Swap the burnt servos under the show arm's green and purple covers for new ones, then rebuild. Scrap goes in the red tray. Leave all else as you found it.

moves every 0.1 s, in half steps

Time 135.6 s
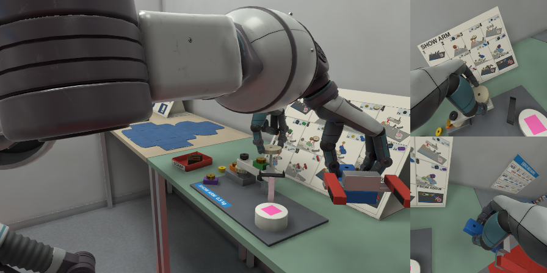C517 R573566402500600500599499484029t521533653i529583654m506583654e473505316 L547575473510598486414502449034t522480653i522406654m509444579e465492566

L500512500
L500512500e502500497
L500512500
L500510500
L499512502
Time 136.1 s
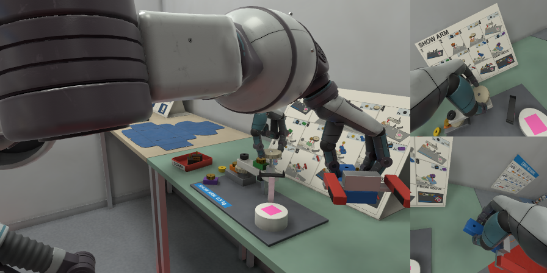C517 R573566402500600500599499484029t521533653i529583654m506583654e473505316 L547579473510598486414502449034t522480653i522406654m509444579e466494565

L499512502
L499512502
Rt506538486i501475491m500486494 L500512500
L498512499
L497512501
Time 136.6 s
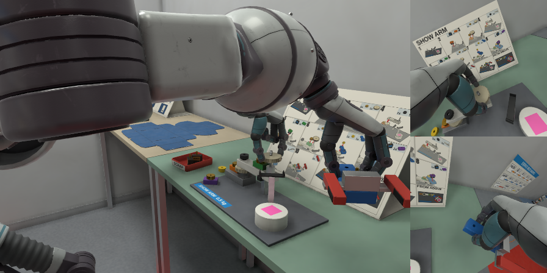C517 R573566402500600500599500484029t523533653i531583654m505583654e473505316 L547582473510598486414502449034t522480653i522406654m509444579e467495565

L499510502
Rt504538486i498476492 L499512502
L500512500
L500512500
L500510500
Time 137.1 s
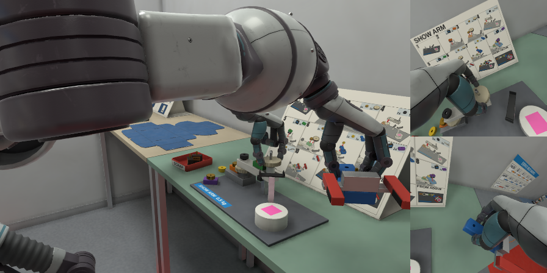C517 R573566402500600500599500484029t523533653i531583654m505583654e473505316 L547585473510598486414502449034t522480653i522406654m509444579e468498565

L499510502e501500498
L499510502e501500498
hold
hold
L500500500
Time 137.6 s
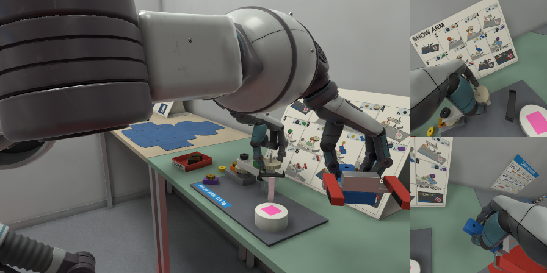C517 R573566402500600500599500484029t523533653i531583654m505583654e473505316 L547587473510598486414502449034t522480653i522406654m509444579e468498565

hold
Rt503538485m501487495
Lt500492499i501507499
L500502500t501500500i500501500
Lt500501500i500499500
hold
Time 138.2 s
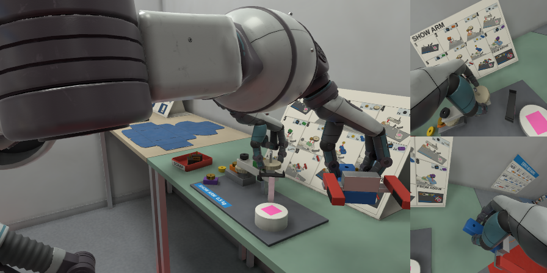C517 R573566402500600500599499484029t523533653i531583654m505583654e473505316 L547587473510598486414502449037t522482653i522404654m509444579e468498565

Lt500501500i500499500
Li500499500
L499498502t500505500i500495500m500500501
L497492501t499507500i500492500m500501506
L498480499t499505500i500494500m500500507
Rt502538486i499475491 L500468500m500500507
R496498507 L494464510500502500500t500498500i500502500m500500507e485476509
